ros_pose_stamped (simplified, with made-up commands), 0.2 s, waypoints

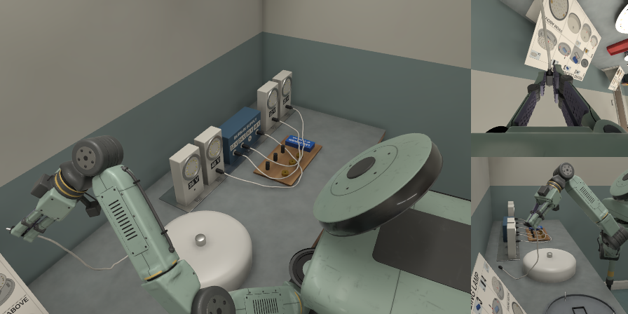R 760 309 400, 62 42 -66, -57 82 -1, 13. Base. Camera 104 588 976, 39 -70 -60, -89 -46 -4
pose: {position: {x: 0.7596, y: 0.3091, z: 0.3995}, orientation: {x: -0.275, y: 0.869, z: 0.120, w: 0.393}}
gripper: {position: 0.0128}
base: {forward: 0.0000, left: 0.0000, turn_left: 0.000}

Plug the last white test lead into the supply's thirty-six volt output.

pose: {position: {x: 0.7579, y: 0.3116, z: 0.4015}, orientation: {x: -0.273, y: 0.868, z: 0.125, w: 0.396}}
gripper: {position: 0.0000}
base: {forward: 0.0000, left: -0.0002, turn_left: 0.000}
